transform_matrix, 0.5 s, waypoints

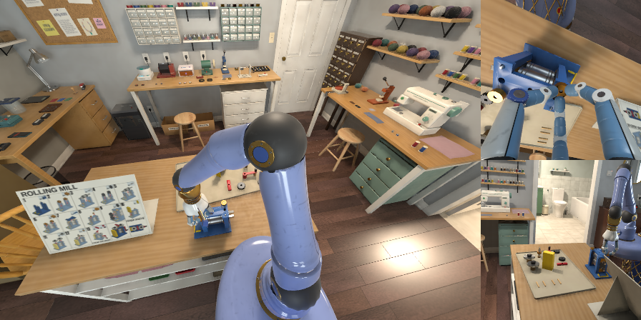R 336 247 149, 0 0 -100, 13 99 0, 12, tips 0 -13 143, 14 8 144, -11 4 143. Base. Camera 18 136 785, 69 -12 -72, -17 -98 0
matrix: -0.992 0.128 0.001 0.336 0.128 0.992 -0.001 0.247 -0.002 -0.001 -1.000 0.149; gripper: 0.012; thumb: 0.000 -0.013 0.143; index: 0.014 0.008 0.144; middle: -0.011 0.004 0.143
base: 0.000 0.000 0.000

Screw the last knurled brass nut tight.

matrix: -0.274 0.962 0.001 0.334 0.962 0.274 -0.002 0.245 -0.002 0.000 -1.000 0.144; gripper: 0.000; thumb: 0.000 -0.001 0.136; index: -0.008 -0.005 0.129; middle: 0.008 -0.005 0.129
